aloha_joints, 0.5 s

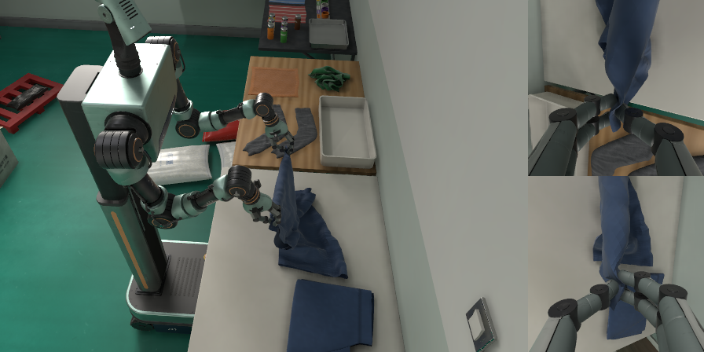R joints 5 -8 129 -2 -109 -6, 477 -194 267, 41 10 -90, 91 5 42, 0, tips 0 -4 144, 12 9 146, -12 9 146. L joints 4 1 112 6 -91 3, 520 225 182, 42 -8 -90, -91 -5 -42, 0, tips 0 6 146, 12 -7 147, -12 -8 146. Torso joints 832. Base. Camera 490 -961 1336, -3 67 -74, 100 6 1
[0.068, 0.024, 1.960, 0.100, -1.591, 0.061, 0.00, 0.000, 0.006, 0.146, 0.012, -0.007, 0.147, -0.012, -0.008, 0.146, 0.084, -0.134, 2.245, -0.026, -1.898, -0.103, 0.00, 0.000, -0.004, 0.144, 0.012, 0.009, 0.146, -0.012, 0.009, 0.146, 0.832, 0.000, 0.000, 0.000]

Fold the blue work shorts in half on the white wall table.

[-0.035, 0.025, 2.048, 0.099, -1.576, 0.062, 0.00, 0.000, -0.025, 0.124, 0.012, 0.017, 0.133, -0.012, 0.014, 0.134, -0.093, -0.028, 2.385, 0.164, -1.858, 0.012, 0.00, 0.000, 0.023, 0.126, 0.012, -0.012, 0.135, -0.012, -0.013, 0.135, 0.832, 0.000, 0.000, 0.000]
